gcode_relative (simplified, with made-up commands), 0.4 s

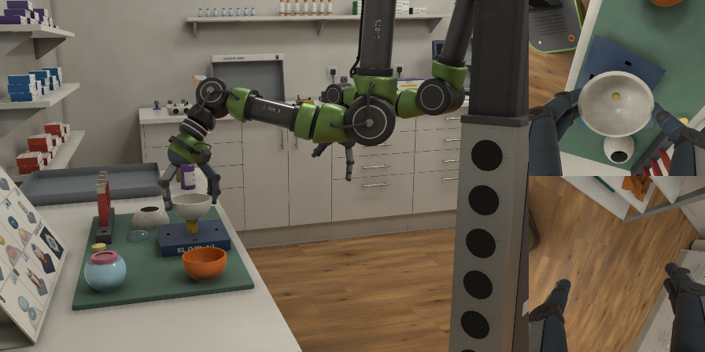R 538 -222 59, 42 0 -91, 91 0 42, 126, tips 0 -75 146, 12 74 147, -12 74 147. L 396 473 115, 1 0 -100, 21 98 1, 86, tips 0 52 145, 12 -51 146, -12 -51 146. Base. Camera -559 1181 448, 69 -68 -23, -71 -71 -2

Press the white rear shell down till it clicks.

T1 G91 G1 X0.1 Y0.4 Z0.0
T2 G91 G1 X0.1 Y0.0 Z3.1 A0.0 B0.0 C0.0 S70.0
T2 M100 (thumb) 0.0 -0.6 -0.2
T2 M100 (index) 0.0 2.9 0.0
T2 M100 (middle) 0.0 2.8 0.1
